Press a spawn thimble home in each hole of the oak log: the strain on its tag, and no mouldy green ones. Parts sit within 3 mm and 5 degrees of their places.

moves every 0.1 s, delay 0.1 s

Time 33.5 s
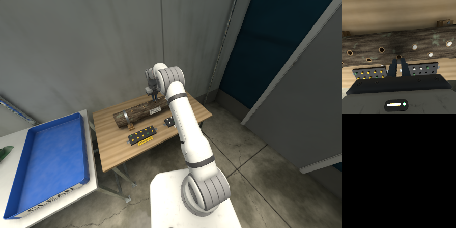C548 R466658429500600500586500551011e499562351

R500509500
R500506500
R500504500500500500509
hold
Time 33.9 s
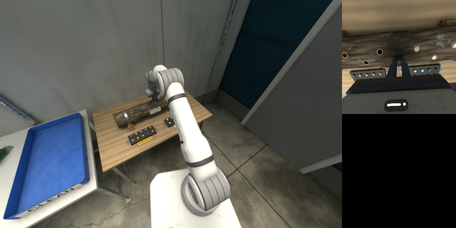C548 R466661429500600500586500551011e498564352

hold
hold
R500498499
R500493500
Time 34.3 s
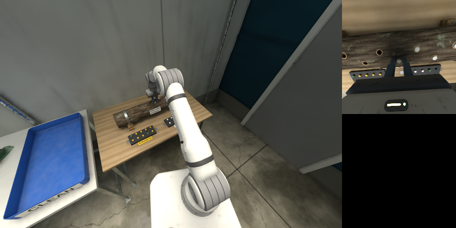C548 R466662429500600500586500551020e498564352

R500489500
R500491500
hold
hold
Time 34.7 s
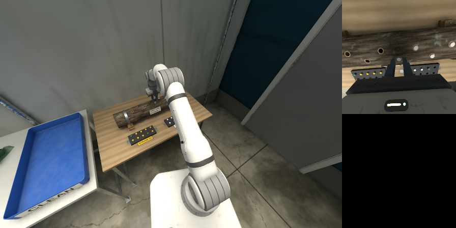C548 R466659429500600500586500551020e498563351

R500500500500500500480
hold
hold
hold
hold
